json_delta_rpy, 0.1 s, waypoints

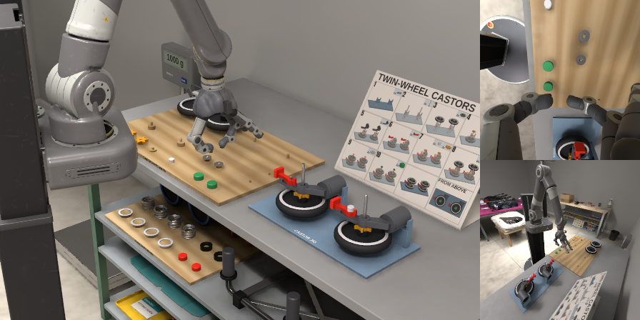R 407 127 109, 4 1 -100, 94 35 4, 22, tips 0 -24 158, 30 124 157, 0 21 160, -30 124 157. Base. Camera -78 -1482 907, 29 85 -44, 95 -32 0

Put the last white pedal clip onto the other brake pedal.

{"arm": {"position": {"x": -26.8, "y": 46.0, "z": -13.1}, "rotation": {"roll": -1.0, "pitch": 0.0, "yaw": 0.2}, "thumb": {"thumb_x": 0.0, "thumb_y": 0.1, "thumb_z": 0.1}, "index": {"index_x": 0.0, "index_y": -0.9, "index_z": 0.7}, "middle": {"middle_x": 0.0, "middle_y": 0.1, "middle_z": -0.1}, "ring": {"ring_x": 0.0, "ring_y": 0.3, "ring_z": -0.3}}, "base": {"forward": 0.3, "left": 0.0, "turn_left": 0.0}}
